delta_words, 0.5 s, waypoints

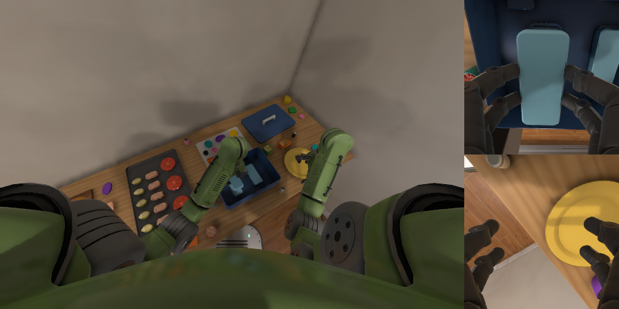R 349 682 294, 0 100 0, 6 0 100, 92, tips 18 -54 147, 18 54 146, -18 54 147, -18 -54 146. L 4 684 269, 0 100 1, 88 0 47, 43, tips 18 30 146, 18 -29 146, -18 -30 146, -18 30 146. Base. Head 0 60. Camera 806, 0 87 49, 100 0 0

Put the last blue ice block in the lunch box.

R right 0t500500500i500499501m500500500r500501501 L right 3 down 53 away 3 tipaway 0 close 15t500478493i500532488m500532488r500468488 B500500500 E499500
